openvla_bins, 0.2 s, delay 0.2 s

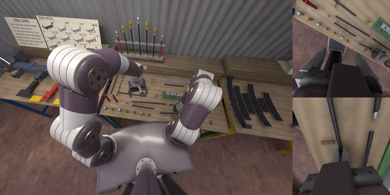R 277 146 926, -1 50 87, 3 -87 49, 11. L -52 -23 661, 0 48 87, 98 -17 9, 94. Base. Camera 902, 0 -48 -88

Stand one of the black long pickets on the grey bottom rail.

148 107 114 149 152 156 0 128 128 128 128 128 128 255 128 128 128
